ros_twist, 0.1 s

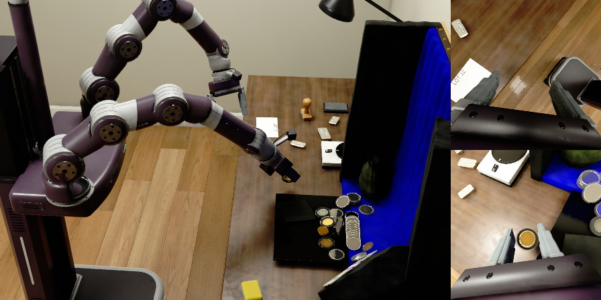R 661 62 75, 49 39 -78, 62 -78 0, 43. L 458 314 113, 22 -38 -90, -87 -49 -1, 94. Camera 616 -1514 1285, -8 81 -58, 100 9 -1

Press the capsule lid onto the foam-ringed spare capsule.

right_twist: {linear: {x: 0.028, y: -0.228, z: -0.002}, angular: {x: -0.07, y: -0.02, z: -0.25}}
right_gripper: {position: 0.035}
left_twist: {linear: {x: 0.000, y: 0.000, z: 0.000}, angular: {x: 0.00, y: 0.00, z: 0.00}}
left_gripper: {position: 0.094}
